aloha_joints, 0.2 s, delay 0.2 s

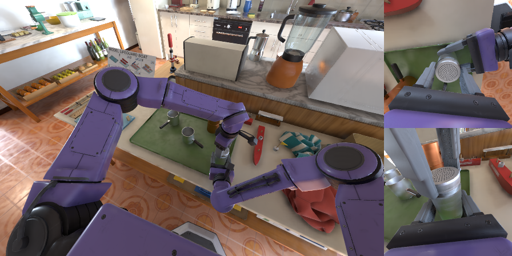R joints 97 4 42 117 -31 108 103, 477 14 49, 94 20 -27, 21 -98 0, 58. L joints 113 16 63 95 87 82 -65, 474 12 113, 1 1 -100, -93 38 0, 57. Torso joints 668. Base. Camera 123 27 631, 62 23 -75, 34 -94 0
[1.965, 0.274, 1.099, 1.659, 1.525, 1.429, -1.138, 0.61, 1.701, 0.065, 0.735, 2.038, -0.538, 1.890, 1.791, 0.62, 0.668, 0.000, 0.000, 0.000]

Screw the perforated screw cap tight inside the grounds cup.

[1.960, 0.280, 1.096, 1.659, 1.538, 1.421, -2.237, 0.51, 1.701, 0.062, 0.732, 2.036, -0.543, 1.893, 1.790, 0.52, 0.668, 0.000, 0.000, 0.001]
